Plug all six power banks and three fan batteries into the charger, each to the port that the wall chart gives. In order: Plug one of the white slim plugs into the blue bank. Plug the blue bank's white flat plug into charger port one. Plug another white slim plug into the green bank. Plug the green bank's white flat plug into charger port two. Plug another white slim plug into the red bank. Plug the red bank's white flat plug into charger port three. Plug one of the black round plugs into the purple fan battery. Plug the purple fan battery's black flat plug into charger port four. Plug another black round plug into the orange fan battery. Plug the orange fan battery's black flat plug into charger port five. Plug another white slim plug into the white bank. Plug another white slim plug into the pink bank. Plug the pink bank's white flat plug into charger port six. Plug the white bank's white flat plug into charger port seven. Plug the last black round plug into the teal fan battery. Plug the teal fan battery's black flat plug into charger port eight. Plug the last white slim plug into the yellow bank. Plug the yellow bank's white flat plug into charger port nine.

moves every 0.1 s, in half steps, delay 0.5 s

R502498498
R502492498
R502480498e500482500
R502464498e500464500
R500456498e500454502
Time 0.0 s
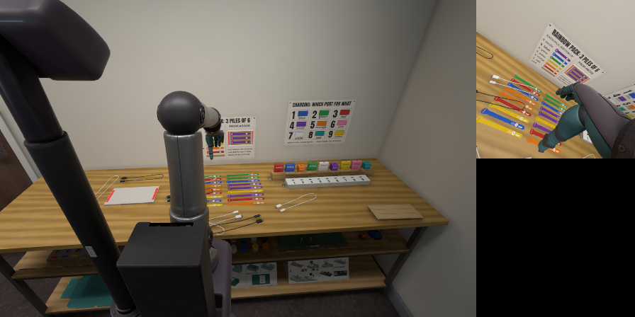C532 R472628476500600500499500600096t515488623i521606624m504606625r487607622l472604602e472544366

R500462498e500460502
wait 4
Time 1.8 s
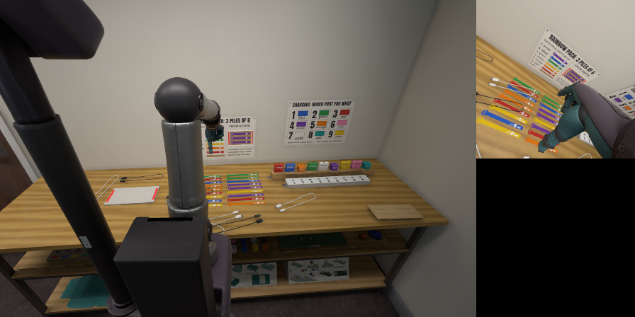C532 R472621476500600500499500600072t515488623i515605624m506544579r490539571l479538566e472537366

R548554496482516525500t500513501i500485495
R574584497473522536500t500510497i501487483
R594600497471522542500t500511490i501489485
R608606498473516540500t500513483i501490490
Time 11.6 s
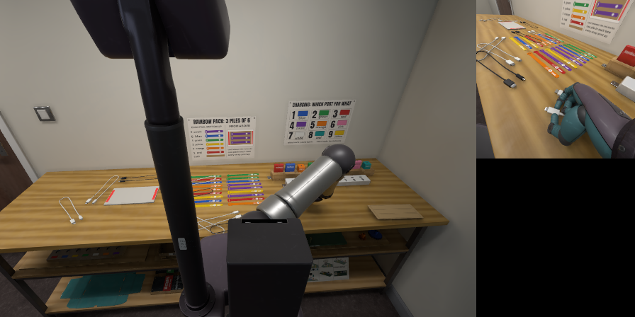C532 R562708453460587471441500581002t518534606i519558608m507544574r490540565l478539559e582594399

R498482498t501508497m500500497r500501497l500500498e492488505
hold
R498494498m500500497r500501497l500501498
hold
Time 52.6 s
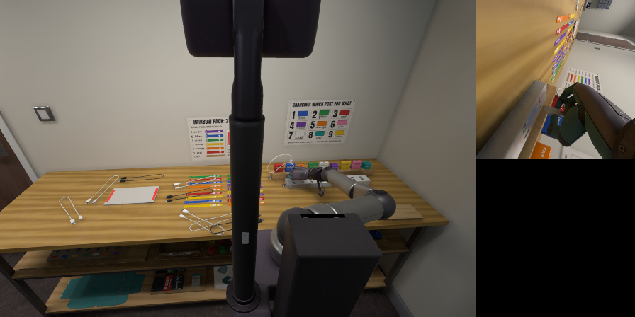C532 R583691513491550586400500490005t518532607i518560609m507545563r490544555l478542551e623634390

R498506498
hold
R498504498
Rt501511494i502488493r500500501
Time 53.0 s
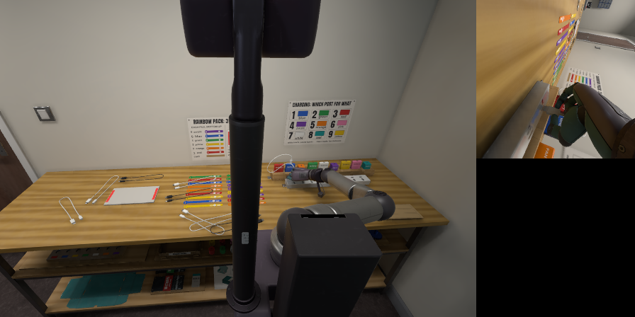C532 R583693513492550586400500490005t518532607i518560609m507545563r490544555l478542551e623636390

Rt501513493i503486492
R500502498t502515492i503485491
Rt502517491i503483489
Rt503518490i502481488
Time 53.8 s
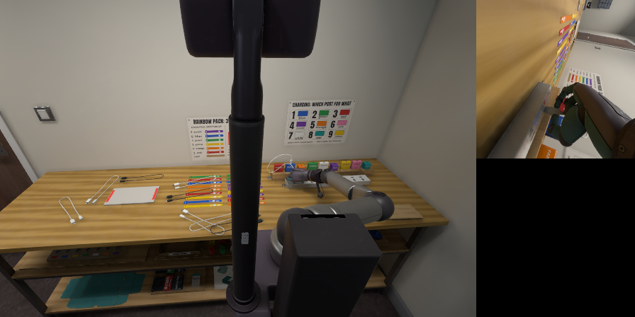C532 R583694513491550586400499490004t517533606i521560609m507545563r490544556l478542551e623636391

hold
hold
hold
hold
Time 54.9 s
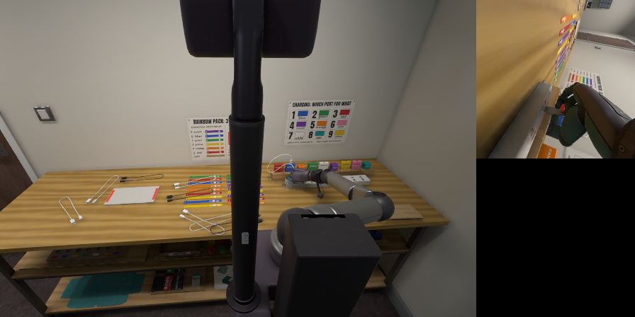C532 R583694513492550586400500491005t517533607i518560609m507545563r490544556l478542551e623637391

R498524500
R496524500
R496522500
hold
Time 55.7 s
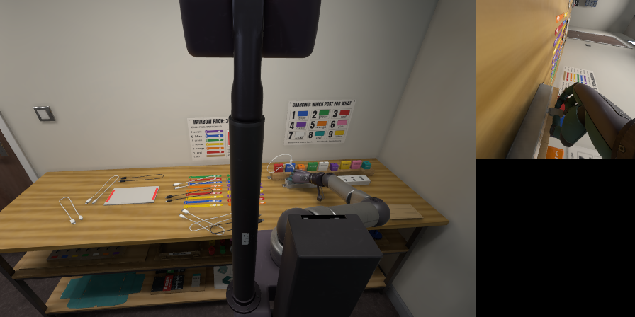C532 R583696513486549586401488491005t513533606i518560609m507545563r490544556l478542551e621643391

hold
hold
hold
hold
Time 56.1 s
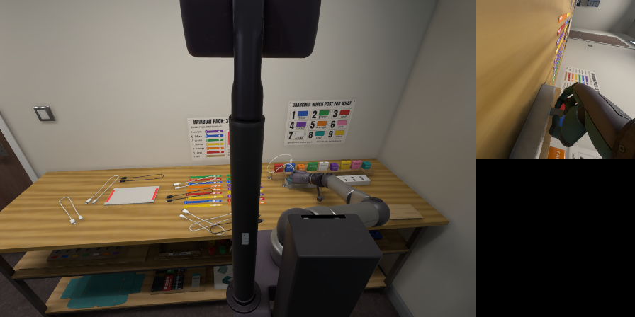C532 R583697513488550586401491491005t514533606i518560609m507545563r490544556l478542551e621642391

hold
hold
hold
Rt504515492i503486491
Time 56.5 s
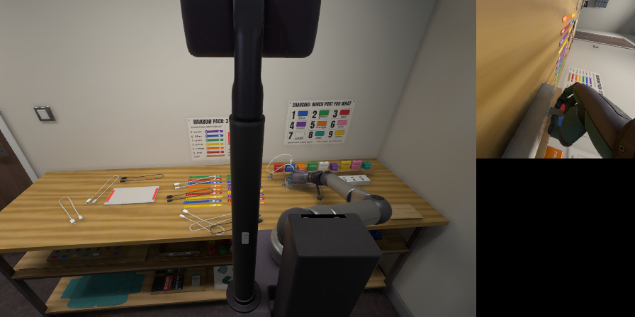C532 R583696514490550586400496491005t517532607i518560608m507545563r490544556l478542551e622640390

Rt501505498i501495498
Rt500499500i500501500
Rt500497500i499503500
Rt500495501i499505499
Ri499504500
Rt500497500
Rt500500499i500502500m500500501r500499501l500500501
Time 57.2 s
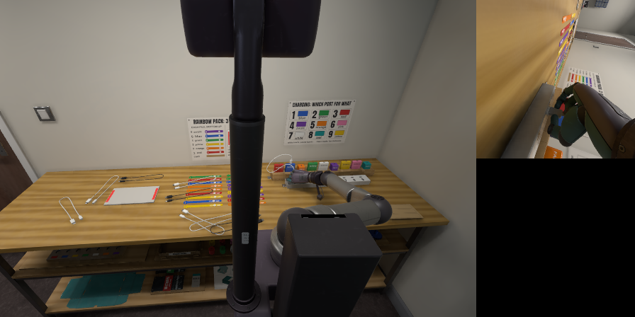C532 R583696514490550586400496491005t517532607i518559609m507545563r490544556l478542551e622640390

Rt500502499m500499505r500498503l501498503
Ri500500499m500498507r500496505l501497504
R500496496m500498508r500498506l501499504
R501490488m500500505r500500504l500500503
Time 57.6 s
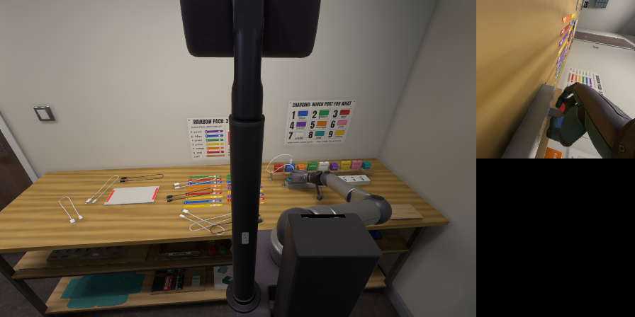C532 R582696513490550586401496491012t517527608i517564608m507545563r490544556l478542551e622640390

R500482478t501500500r500501503l500500503
R497470466494498500500r500500502
R489456455486494499500m500500501r500500502
R478436444470488496500m500500502l501500501
R465422433456482495500r500500501l501500501
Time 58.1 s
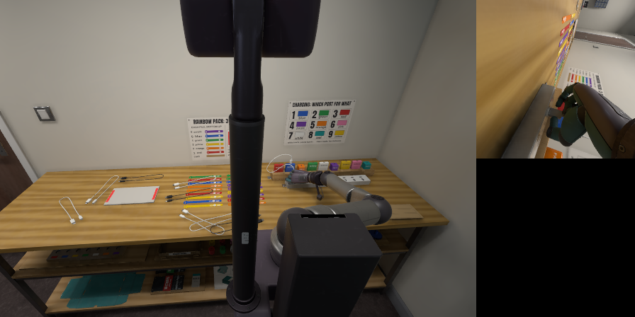C532 R583696513490550586401496491011t517529607i517565608m507543570r490540561l478539555e622640390

R455414433443478492500r500500501
R447418438437474491500l500500501
R444422444433474487500
R440424450433474485500
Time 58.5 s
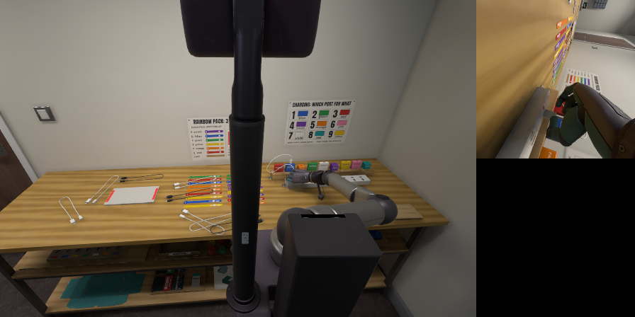C532 R582693509489552585401496490011t518529607i517565608m507544572r490540564l478539558e624636387

R440424452433474483500
R438426455434472481500
R436430453434472479500
R432432453436472475500
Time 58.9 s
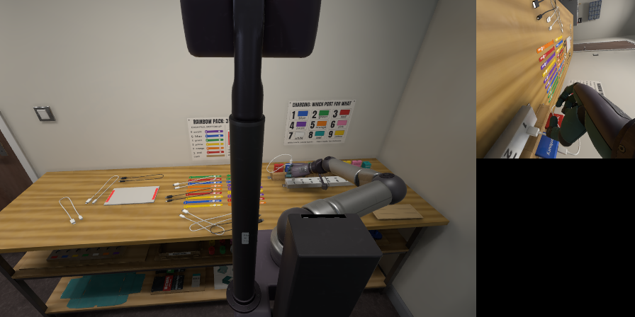C532 R576681498483573566402495480011t518529607i517565608m507544574r490541566l479539559e623613390

R430436451438470473500
R428442451440468471500
R433454457450470472500
R441464464460476475500
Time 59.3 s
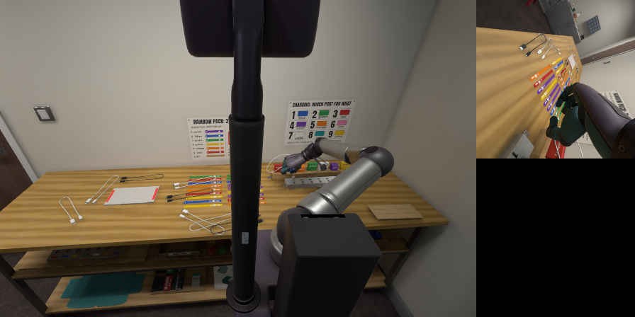C532 R567671490483593534405494468011t518529607i517565608m507544574r490541566l479539559e612595402

R462478475475484484500
hold
R493496492494496496500
hold
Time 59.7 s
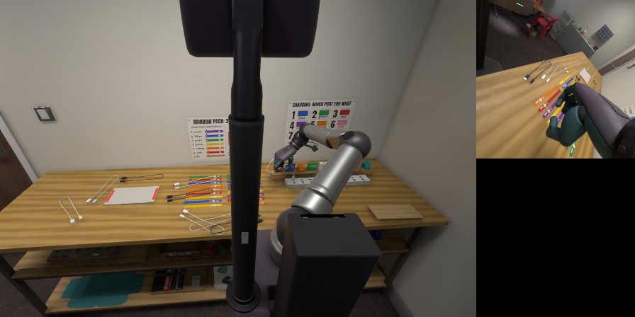C532 R557661481494600499411494455011t518529607i517565608m507544574r490541566l479539560e598588414

hold
hold
hold
hold
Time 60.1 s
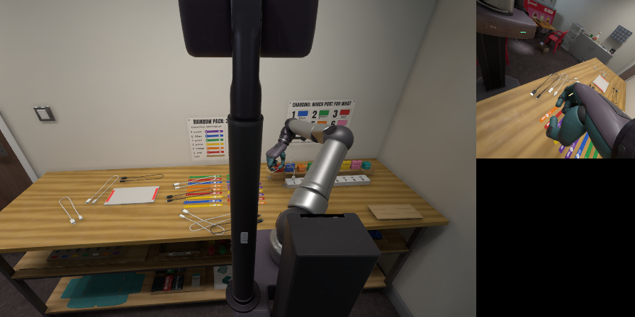C532 R550657476505598481415494447011t518529607i517565608m507544574r490541566l479539560e589587420

B500501500
B500504500
B499509500
B499514500
B499519500
B498524500
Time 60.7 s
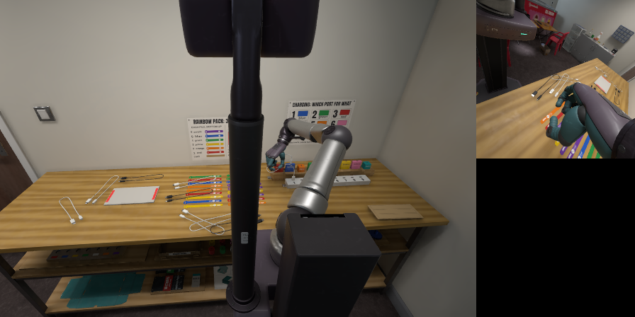C532 R550657475506598480416494446011t518529607i517565608m507544574r490541566l479539560e588587421

B498529500
B497533500
B497537500
B497541501
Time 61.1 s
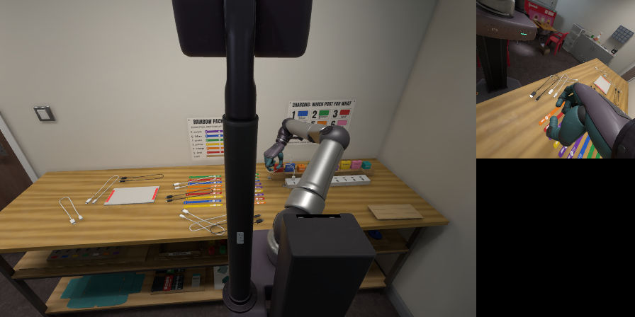C532 R547657475506598480416494446011t518529607i517565608m507544574r490541566l479539560e585587421

B497545501
B496549500
B496553500
B496556500
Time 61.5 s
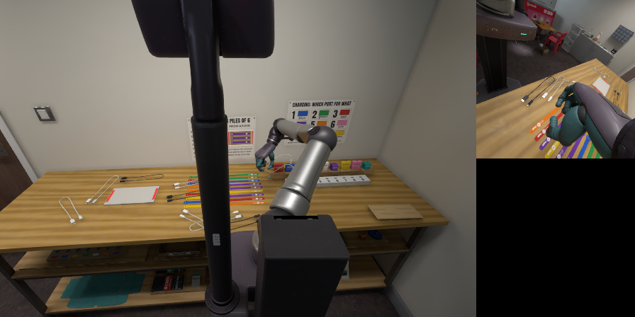C532 R534657474506598480416494446011t518529607i517565608m507544574r490541566l479539560e573587420

B496559500
B495562500
B495564501
B495567501
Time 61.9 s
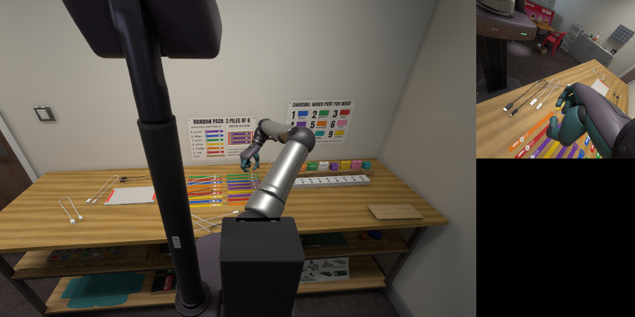C532 R515657473506598480416494446011t518529607i517565608m507544574r490541566l479539560e553587418

B495569500
B495571500
B494572501
B494574501
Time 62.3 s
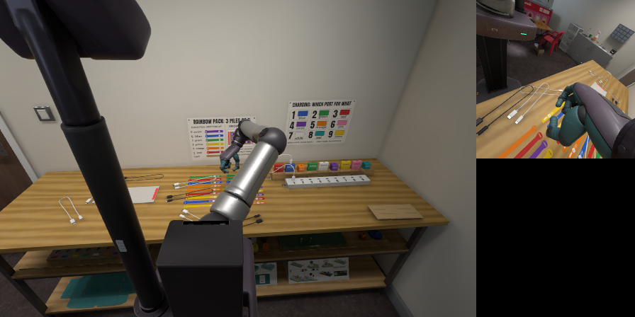C532 R490657471506598480416494446011t518529607i517565608m507544574r490541566l479539560e528587416

B495575500
B495575500
B494575500
B494575501
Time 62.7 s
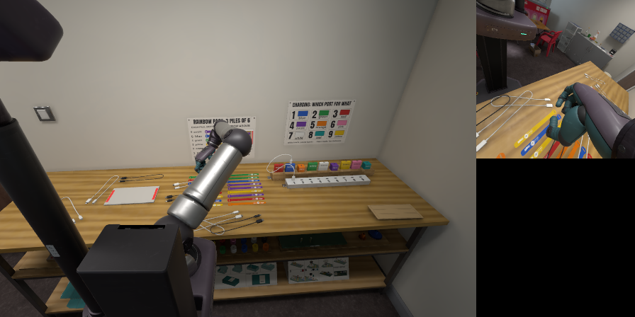C532 R460657468506598480416494446011t518529607i517565608m507544574r490541566l479539560e498587414

B494575501
B494574500
B495573500
B495572500
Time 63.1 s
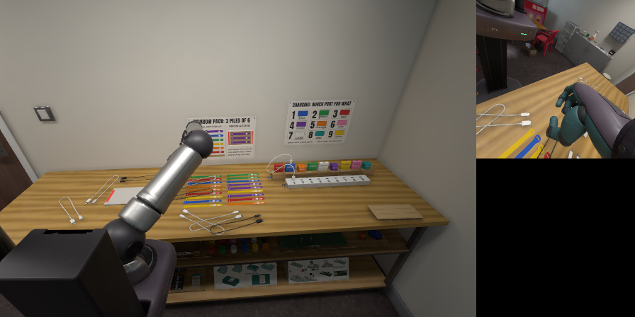C532 R427657466506598480416494446011t518529607i517565608m507544574r490541566l479539560e465587411

B495570501
B495568500
B495566500
B495564500
